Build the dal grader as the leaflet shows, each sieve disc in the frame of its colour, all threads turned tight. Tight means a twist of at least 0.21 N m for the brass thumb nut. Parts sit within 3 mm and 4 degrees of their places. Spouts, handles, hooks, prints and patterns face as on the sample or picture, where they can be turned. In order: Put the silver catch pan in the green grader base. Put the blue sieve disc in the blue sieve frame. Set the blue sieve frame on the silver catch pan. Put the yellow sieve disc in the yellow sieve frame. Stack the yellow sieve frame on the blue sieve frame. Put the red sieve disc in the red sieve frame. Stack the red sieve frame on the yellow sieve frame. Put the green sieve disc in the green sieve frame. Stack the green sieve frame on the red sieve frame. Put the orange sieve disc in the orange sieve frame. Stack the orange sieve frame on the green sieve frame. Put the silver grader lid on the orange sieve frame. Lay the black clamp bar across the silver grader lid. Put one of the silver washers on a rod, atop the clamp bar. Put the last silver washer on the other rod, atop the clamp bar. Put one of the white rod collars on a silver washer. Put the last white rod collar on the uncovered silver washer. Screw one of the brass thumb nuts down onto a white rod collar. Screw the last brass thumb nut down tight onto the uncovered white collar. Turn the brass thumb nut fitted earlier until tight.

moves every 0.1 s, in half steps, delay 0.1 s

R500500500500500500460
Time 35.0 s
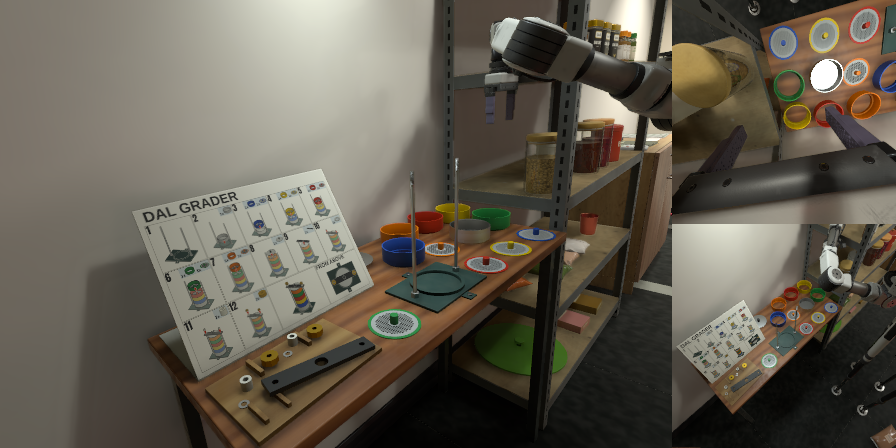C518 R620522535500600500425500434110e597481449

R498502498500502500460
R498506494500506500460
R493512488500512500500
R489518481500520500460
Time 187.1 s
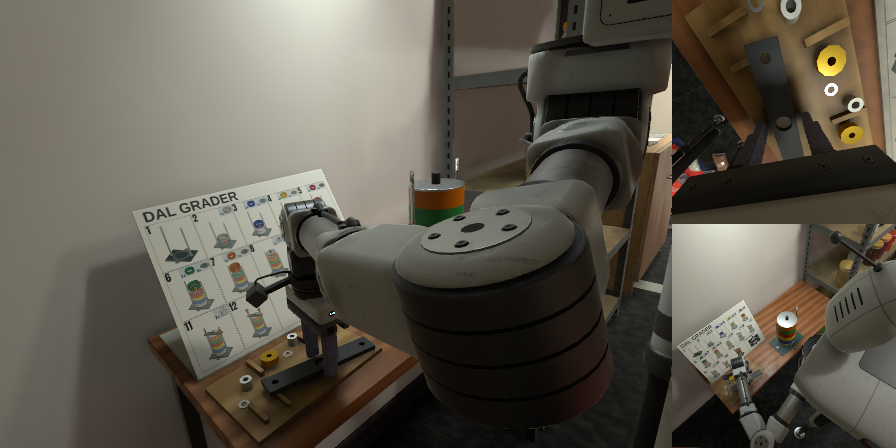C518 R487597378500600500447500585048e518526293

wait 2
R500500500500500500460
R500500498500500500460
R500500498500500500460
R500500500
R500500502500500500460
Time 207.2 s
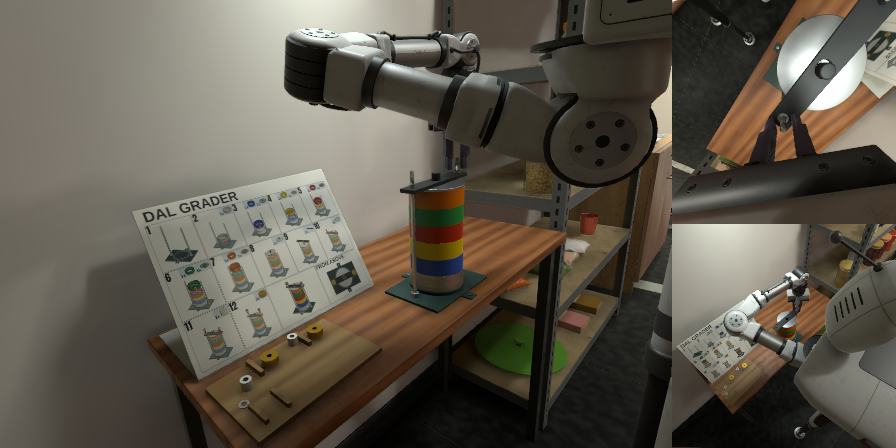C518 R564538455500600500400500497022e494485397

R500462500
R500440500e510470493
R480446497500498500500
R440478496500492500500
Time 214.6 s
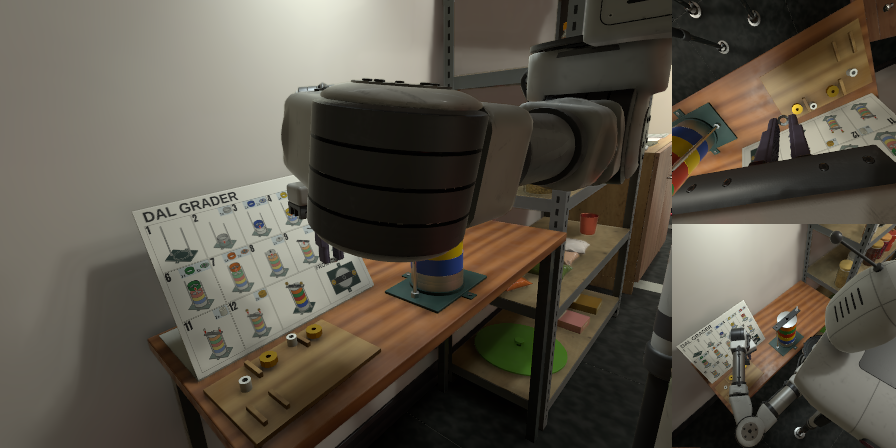C518 R498556396499600499410499456014e505507306

R564444558502520500500e464460557
R564444558500520500500
R564444558500522498500
R562444558500522498500
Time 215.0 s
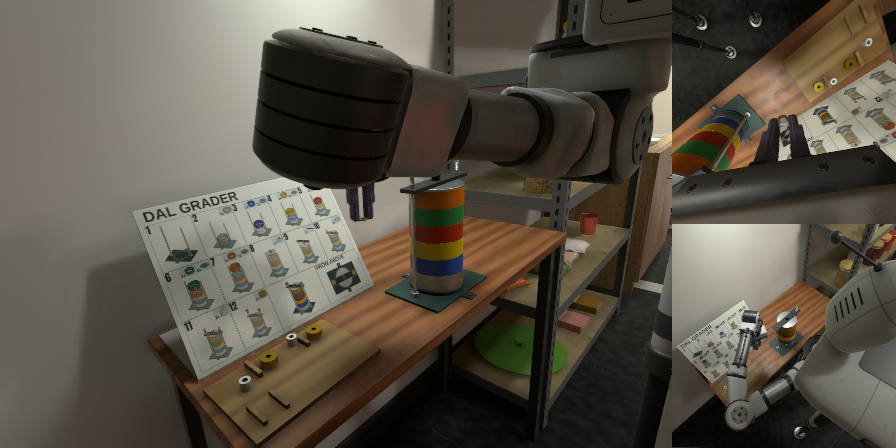C518 R512544408500600500404500471014e496498320

R562444558500520500500e471452578
R564444558502522500500e479448582
R566444558502522498500
R562448556500520498500
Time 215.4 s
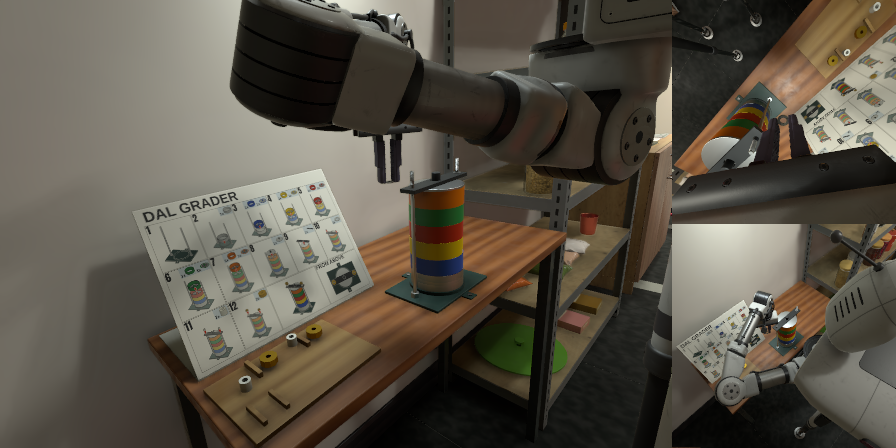C518 R526531420500600500401500487014e491487338

R551470547500516500500
R540494535500512500500
R521514519502508498500
R507522508e498504506
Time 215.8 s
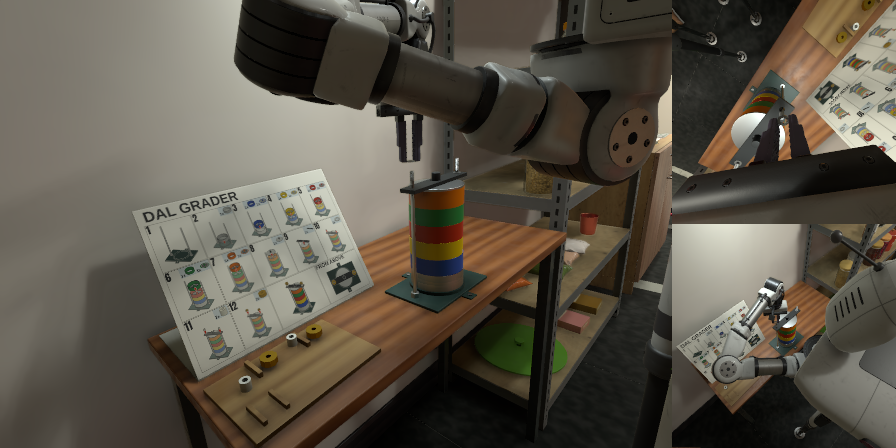C518 R534529428500600500400500497014e489483350

R500516500500500500500e500500498
hold
R500500500
hold
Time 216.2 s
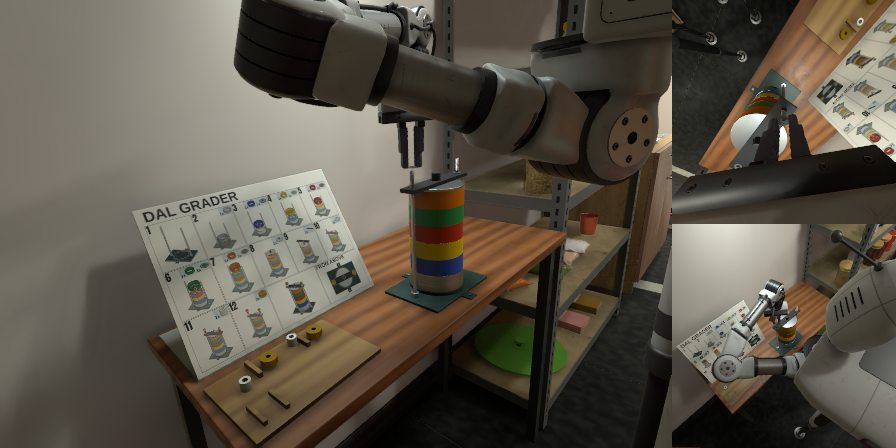C518 R534531428500600500400500497014e489483350

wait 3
R500504502
R500506502
R500506502
R500506500
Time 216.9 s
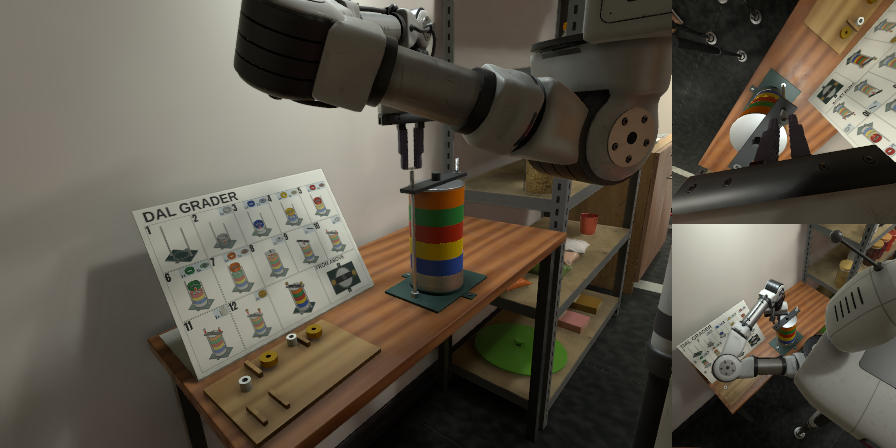C518 R534531428500600500400500497014e489484351

R500506500
R500506500
hold
hold
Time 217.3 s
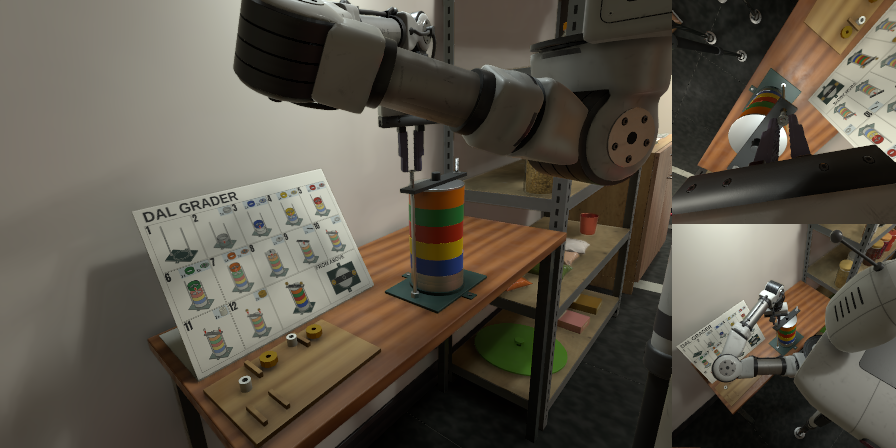C518 R534532428500600500400500497014e489484351

hold
R500498500
R500496500
hold
R500498502
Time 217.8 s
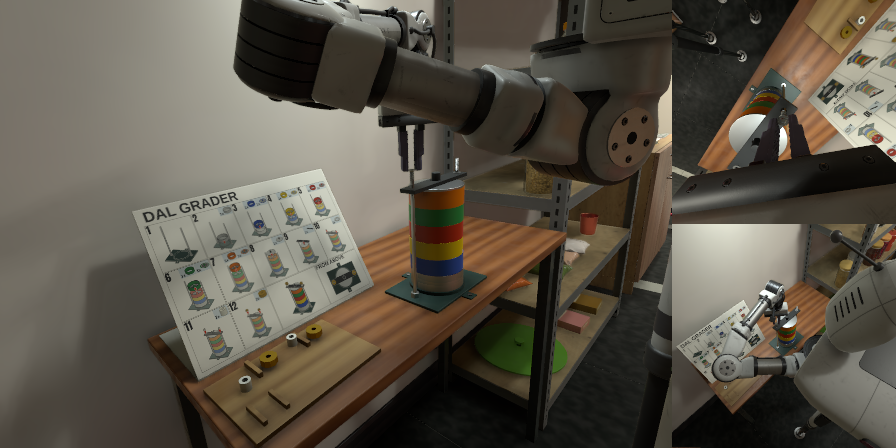C518 R535532428500600500400500497014e489484351

R500500502
hold
R500504500
R500508500
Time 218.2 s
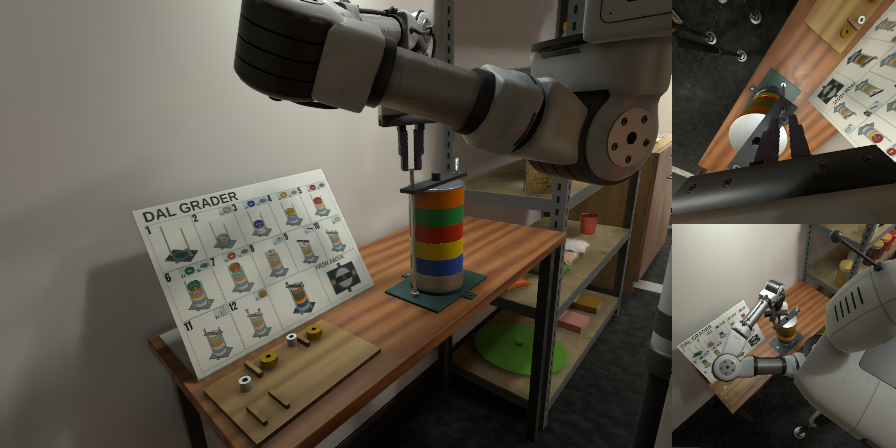C518 R535532429500600500400500497014e489484351

hold
hold
hold
R500508500
R498516500
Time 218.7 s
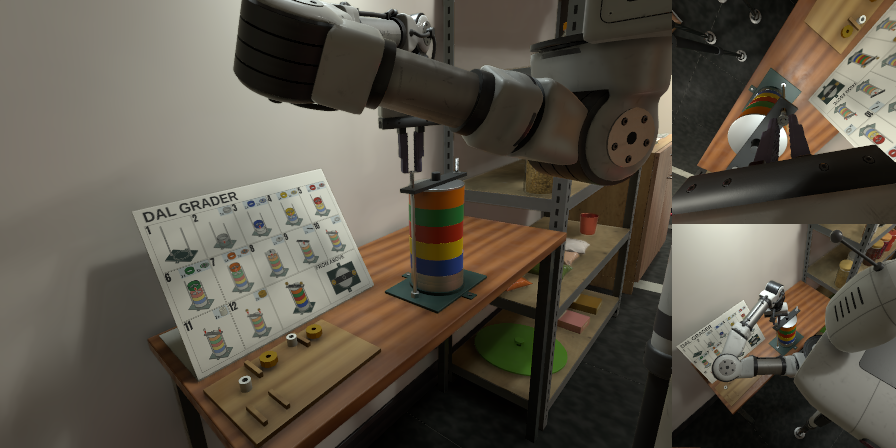C518 R535533429500600500400500497014e489485351

R500520500
R500520500
R500518500
R500512500
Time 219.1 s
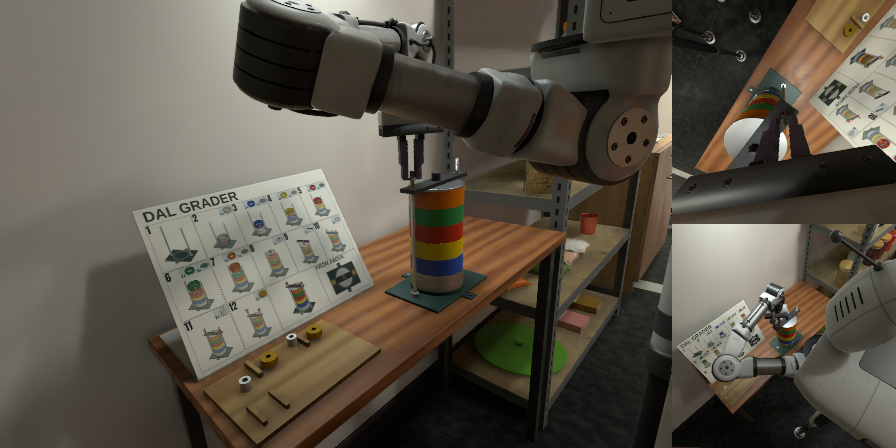C518 R534537429500600500400500497014e488487351

R500506500
hold
hold
R500500500500500500514
hold
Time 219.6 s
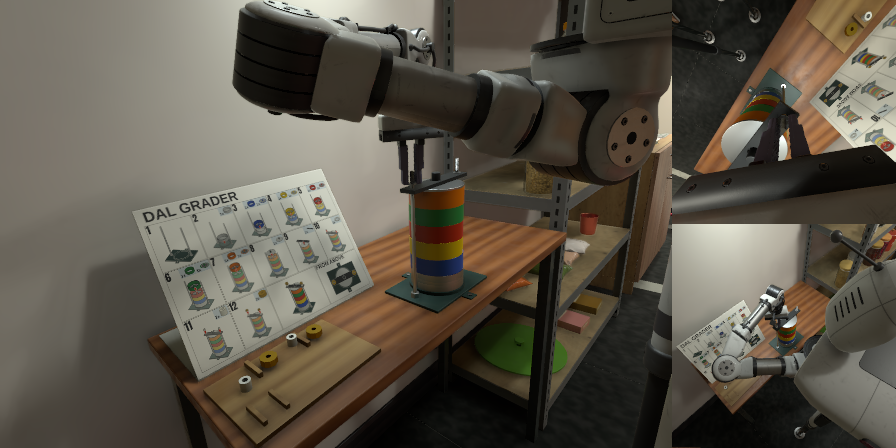C518 R534539429500600500400500497014e488487351

hold
hold
R500498500
R500488500
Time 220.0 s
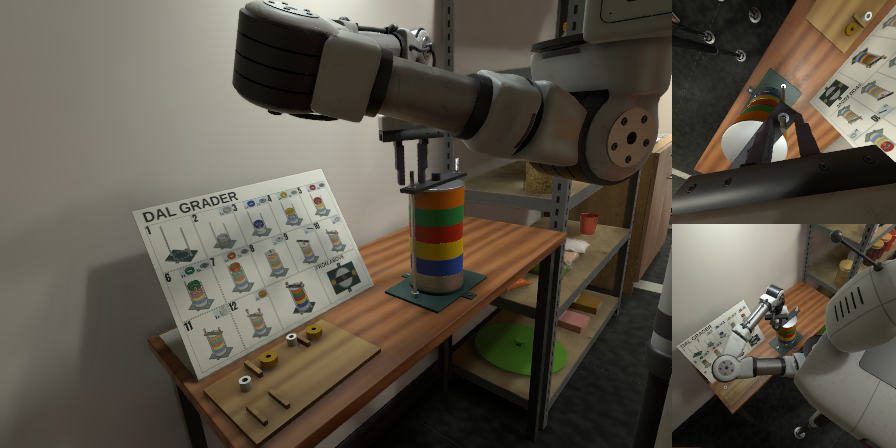C518 R535539429500600500400500497028e488487351

R500474500
R500454500e510474495
R494444500500502500500
R469466510500508500500
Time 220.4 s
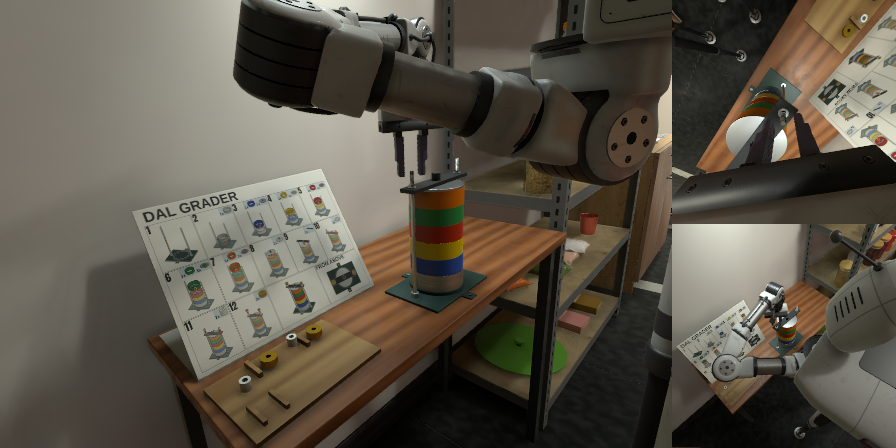C518 R534531429500600500400500497028e490483351

R439502518500514500500
R423538511500518500500
R420558497500520500500
R424568479500520500500e495558452
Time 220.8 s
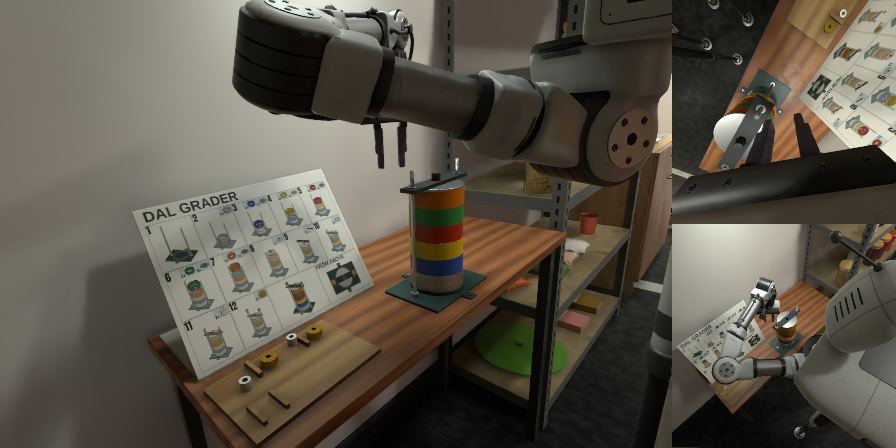C518 R521534431500600500400500508028e487493347

R428570467500522502500e502554444
R433570458500522502500e508554439
R435570454500522500500
R437570452500522500500
